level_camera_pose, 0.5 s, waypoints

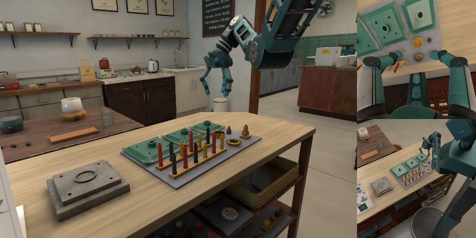R 154 155 835, 0 100 0, 100 0 -8, 68, tips 0 -43 152, 37 21 153, -37 21 153. Base. Camera 360, -1 30 95, 100 4 0
R539539459500600500600500492068t500500500i500500500m500500500 B500500500

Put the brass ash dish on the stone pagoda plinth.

R538554459500600500600500492068
